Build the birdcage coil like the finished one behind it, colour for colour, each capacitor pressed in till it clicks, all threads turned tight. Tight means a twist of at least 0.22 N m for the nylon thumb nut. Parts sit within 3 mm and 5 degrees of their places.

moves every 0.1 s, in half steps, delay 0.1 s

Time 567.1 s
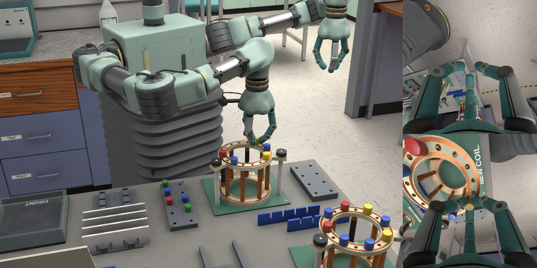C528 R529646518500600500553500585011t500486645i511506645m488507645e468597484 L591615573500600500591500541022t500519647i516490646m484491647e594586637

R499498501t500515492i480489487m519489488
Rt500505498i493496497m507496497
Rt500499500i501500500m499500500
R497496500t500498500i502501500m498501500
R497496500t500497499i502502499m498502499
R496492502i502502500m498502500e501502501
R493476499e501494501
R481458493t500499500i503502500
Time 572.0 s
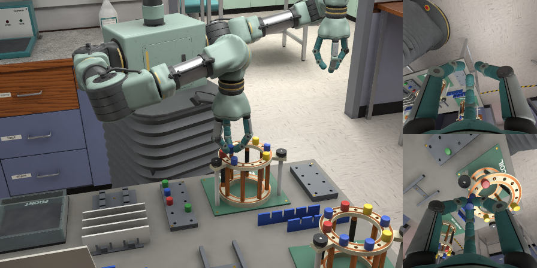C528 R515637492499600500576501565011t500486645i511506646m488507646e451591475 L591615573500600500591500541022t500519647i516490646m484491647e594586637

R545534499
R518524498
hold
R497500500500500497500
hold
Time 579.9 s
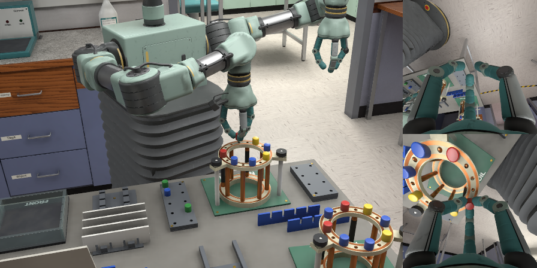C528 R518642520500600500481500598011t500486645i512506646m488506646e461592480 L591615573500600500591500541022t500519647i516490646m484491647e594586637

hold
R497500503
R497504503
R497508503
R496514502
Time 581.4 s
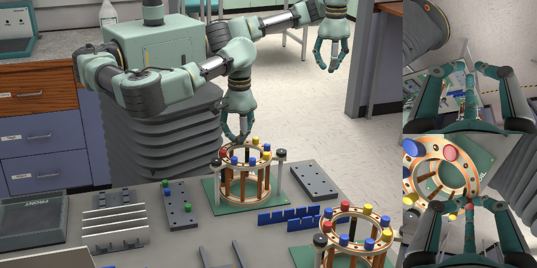C528 R518646520500600500481500598011t500486645i512506645m489506645e461594480 L591615573500600500591500541022t500519647i516490646m484491647e594586637

hold
R499498501t500511495i485492492m514492492
Rt500501500i499500500m501500500
R499496501t500499500i501501500m499501500
Rt500498500i502501500m498501500
R499496501t500497499i502501499m498501499
R496492502
R493474499
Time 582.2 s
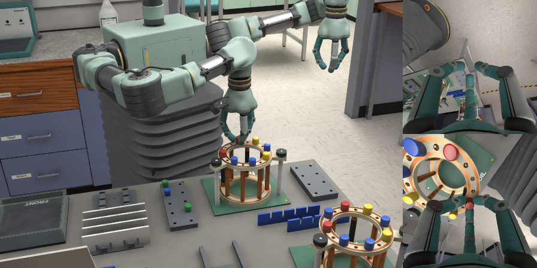C528 R518645521500600500481500598018t500482645i515507646m486507646e461593480 L591615574500600500591500541022t500519647i516490646m484491647e594586637

R484458496t500501500i501501500m498501500
R459460485t500500501i502502501m497502501
R429480476t500499501i502502501m497502501
R404510464t500498501i502502501
R396536461t500498501
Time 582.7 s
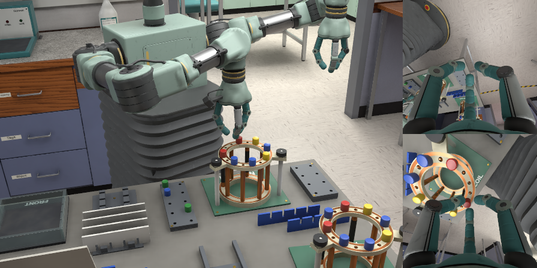C528 R510640518500600500481500598023t500481646i517509646m483509646e452590475 L591615574500600500591500541022t500519647i516490646m484491647e594586637

R394554460m499501500
R397562463
R402568464
R403570465
R403572465
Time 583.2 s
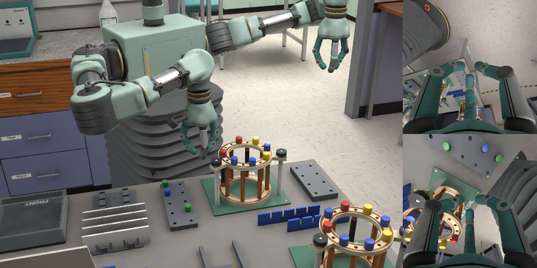C528 R488652509501600500481500598025t500479647i518510647m482510646e429601468 L591615573500600500591500541022t500519647i516490646m484491647e594586637

R406572465499500501500
R414572468
R430570475
R454560484
R477548492
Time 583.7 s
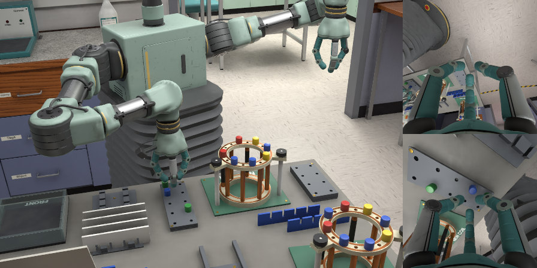C528 R469669503500600500481500598025t500479647i518510647m482510646e408611467 L591615573500600500591500541022t500519647i516490646m484491647e594586637

R493528499
hold
hold
hold
hold
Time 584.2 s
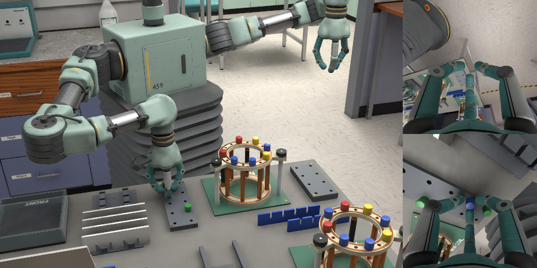C528 R468674502500600500481500598025t500479647i518510647m482510646e407613467 L591615573500600500591500541022t500519647i516490646m484491647e594586637

R497498500500498500500t500505500i496498500m504498500
R497498500500496500500
R497498500500494500500t500505500i495498500
R499498501500494500500t500505500i495497500m504498500
R499498501500494500500m504498500
R499494501500494500500t500504498i495497497m504498498
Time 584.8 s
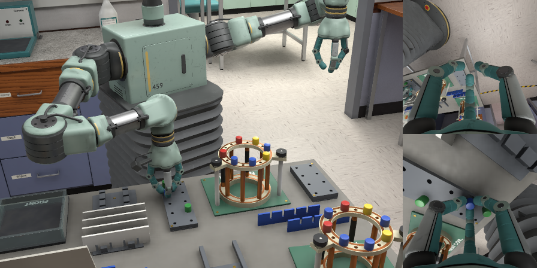C528 R468674502500600500478500598015t500485647i513508647m486508647e407612467 L591615573500600500591500541022t500519647i516490646m484491647e594586637

R501476501501494499500t500511494i486492491m513492492
R506456503501492499500t500515491i481489487m518489488
R524432509500480500500t500513493i483491490m516491490
R544420515500468500500i484491490
R563418521500458500500t500513493i483490489m517490489
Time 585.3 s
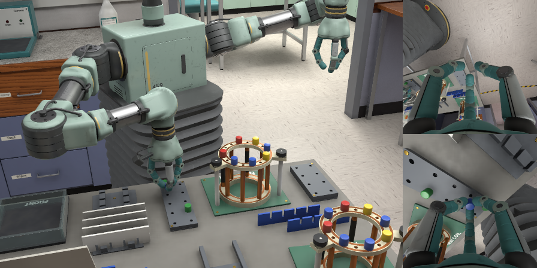C528 R470666503500600500469500595012t500487646i512507646m487508646e412605466 L591615573500600500591500541022t500519647i516490646m484491647e594586637

R574422524500456500500i482490489
R580428526500456500500
R583432526500456500500
R583436526500456500500
R584438528500456500500
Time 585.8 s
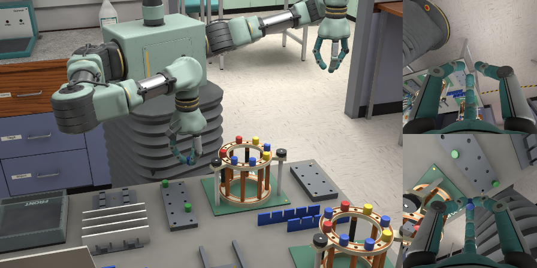C528 R488650508499600500439500579012t500487646i512507646m487507646e432592469 L591615573500600500591500541022t500519647i516490646m484491647e594586637

R586444529501456499500
R586456529501458499500
R570480522501468499500
R548502516499478499500
R523512508
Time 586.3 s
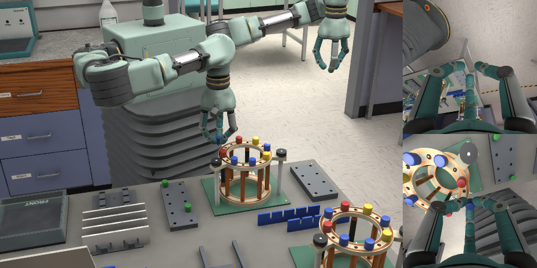C528 R506641513499600500418499557012t500487646i512507646m487507646e449584475 L591615574500600500591500541022t500519647i516490646m484491647e594586637

hold
hold
hold
hold
hold
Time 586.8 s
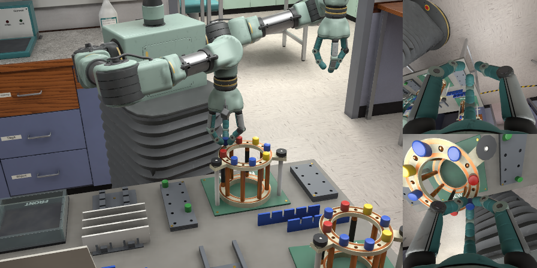C528 R509642514500600500417500555012t500487646i512507646m487507646e450585476 L591615573500600500591500541022t500519647i516490646m484491647e594586637

R499500499
R499504499
R499510499
R497514500
R496518502
R499522501
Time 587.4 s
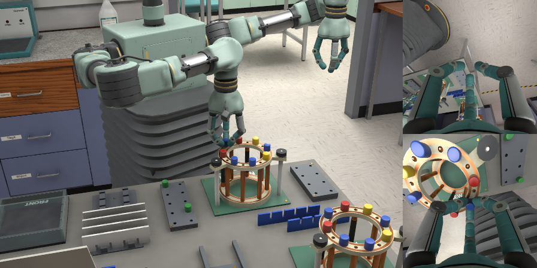C528 R509644514500600500417500555012t500487646i512507646m487508645e450586475 L591615574500600500591500541022t500519647i516490646m484491647e594586637

R499524501t500514492i481490488m518489488
R497522500t500515492i480490488m518488488
Rt500515492i479489487m519487488
R496508502t500517491i477487485m521487486
R499500501t500517490i477486484m522487485
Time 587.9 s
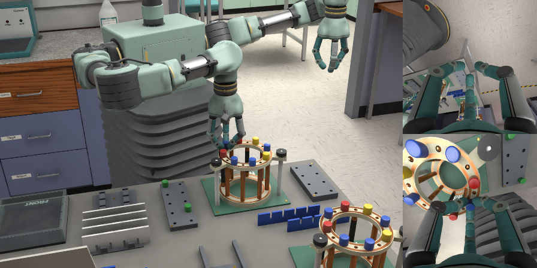C528 R509646513500600499417501555011t500488645i512507646m488508645e450587475 L591615574500600500591500541022t500519647i516490646m484491647e594586637

R499498501
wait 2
Rt500513493i482490489m517489490
R497498503t500505498i493496497m506496497
Rt500499500i501500500m499500500
R499496501t500498500i501501500m498501500
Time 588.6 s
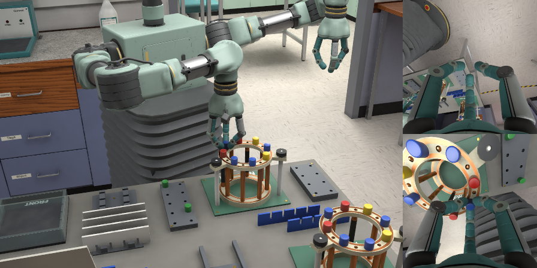C528 R509645514500600500417500555014t500486646i513507646m487508646e450587475 L591615573500600500591500541022t500519647i516490646m484491647e594586637

Rt500497500i502501500m497502500
R497492500t500497500i502501500
R494474500
R489454497i501501499m501500499
R466438489t500498500i502501500m499500500
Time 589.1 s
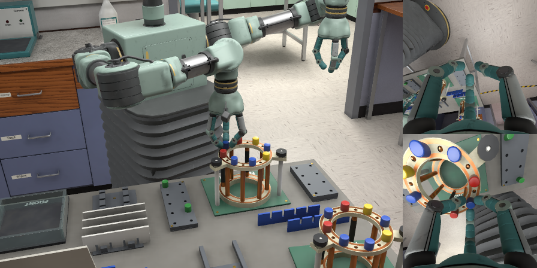C528 R508642513500600500417500555020t500483646i516509646m484510645e449584475 L591615573500600500591500541022t500519647i516490646m484491647e594586637

R441432477t500497500m499500501e440464484
R417432468m498500501e416466478
R407438461t500498501e405470478
R403444463m499500501
R404446461i501501500
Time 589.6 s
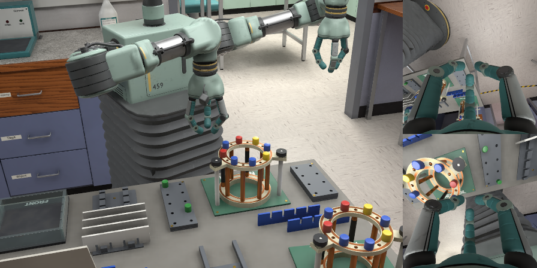C528 R492628507500600500417501555024t500479647i517510646m483510646e431576472 L591615573500600500591500541022t500519647i516490646m484491647e594586637

R407446464
R410448464
R424456472
R443468479
R467482488
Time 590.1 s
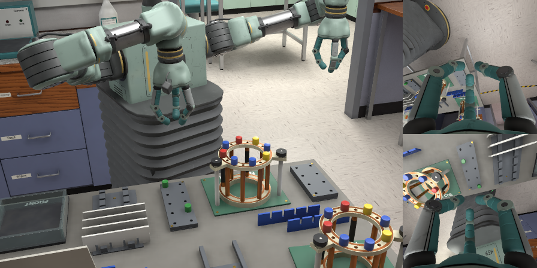C528 R474618500500600500417500555026t500479647i518511646m482510647e411571472 L591615574500600500591500541022t500519647i516490646m484491647e594586637

hold
hold
R499498501
hold
hold
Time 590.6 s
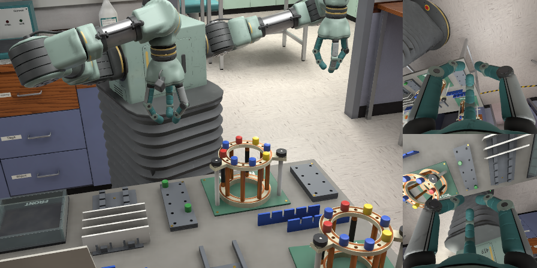C528 R473617499500600500417500555026t500479647i518511646m482510647e409570472 L591615573500600500591500541022t500519647i516490646m484491647e594586637

hold
hold
hold
hold
hold
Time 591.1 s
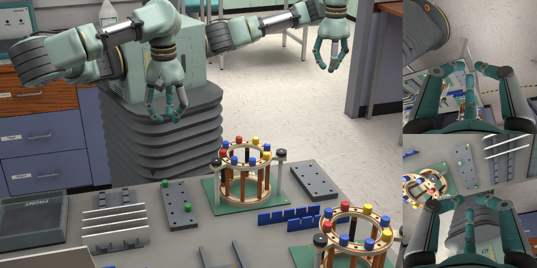C528 R473617499500600500417500555026t500479647i518511646m482510647e409570472 L591615573500600500591500541022t500519647i516490646m484491647e594586637

hold
hold
hold
hold
hold
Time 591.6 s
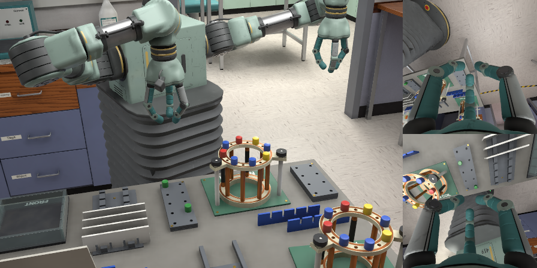C528 R473617499500600500417500555026t500479647i518511646m482510647e409570472 L591615573500600500591500541022t500519647i516490646m484491647e594586637

done
